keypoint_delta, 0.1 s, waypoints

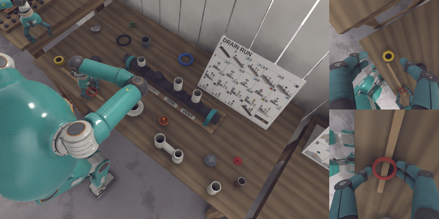R -384 1083 657, 0 100 0, 40 0 92, 53, tips 0 -36 146, 12 35 147, -12 35 147. L -642 938 905, 1 100 0, 93 0 37, 71, tips 0 45 145, 12 -44 146, -12 -44 147. Base. Camera 1101, 0 89 45, 100 -1 0

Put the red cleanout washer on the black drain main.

R502475500502500504498500496t500502500i500500500m500499500 L501500500503500502495500498t500500500i500500500m500500500 B500500500
